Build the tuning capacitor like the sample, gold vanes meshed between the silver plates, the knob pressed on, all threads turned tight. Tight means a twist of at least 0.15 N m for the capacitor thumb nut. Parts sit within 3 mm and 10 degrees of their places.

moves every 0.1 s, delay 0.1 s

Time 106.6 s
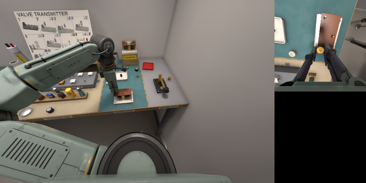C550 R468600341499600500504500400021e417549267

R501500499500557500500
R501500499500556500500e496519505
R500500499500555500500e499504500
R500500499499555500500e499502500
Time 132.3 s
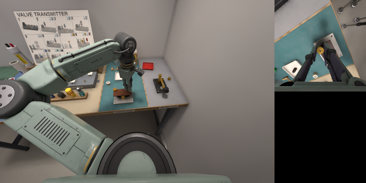C550 R490600343500600500442500419021e422554286

R499500500500556500500e500501500
R499500500500555500500e500499499
R499500500500555500500e500496498
R499500500500556500500e499504501
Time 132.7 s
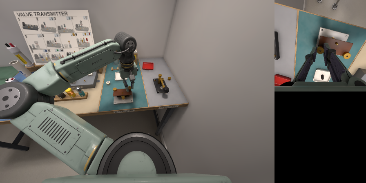C550 R490600343500600500401500486021e422555286

R499500500500557500500e500498499
R499500500500556500500e499501499
R499500500500556500500e500499499
R498500500500556500500e499501499
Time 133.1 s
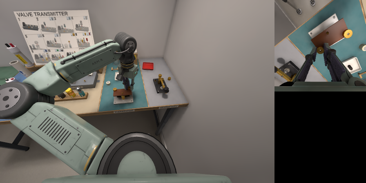C550 R490600343500600500423500564021e422555286

R498500500501555500500e500496497
R498500500501556500500e500498498
R498500500500555501500e500502501
R498500500500555501500e500500500
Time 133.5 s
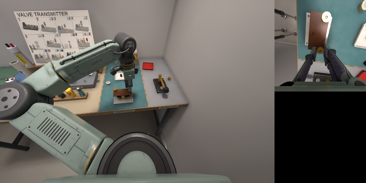C550 R490600343500600500494500600021e422555286

R498500501501556500500e500504501
R498500501501556500500e500497498
R498500501501556500500e500500499
R499500501501555501500e500498499
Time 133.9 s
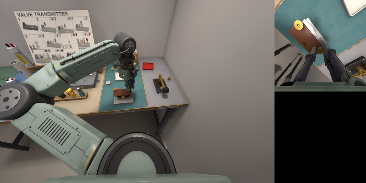C550 R490600343501600500569500573020e422556286

R499500501501555501500e500500500
R499500501501556500500e500497498
R499500501500555500500e500498499
R499500501500556500500e499507502
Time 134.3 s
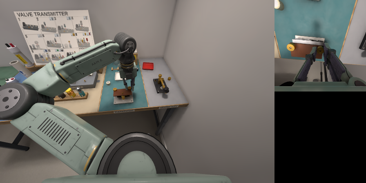C550 R490600343500600500600500499020e422555286

R499500501500553500500
R499500501500543500500e499516506
R499500501500532500500
R499500501500518500500
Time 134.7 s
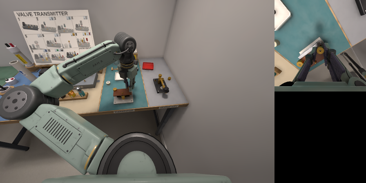C550 R490600343500600500579500439020e421561288

hold
hold
R500500500500500500500
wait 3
R499500500500487500510
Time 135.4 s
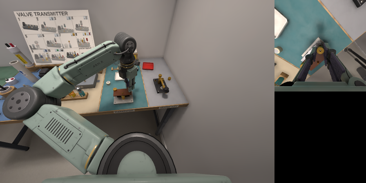C550 R490600343500600500575500434020e422562289

R499500500500474500500
R499500501500460500500e500486494
R500500501500450500500e500479491
R500500500500446500500
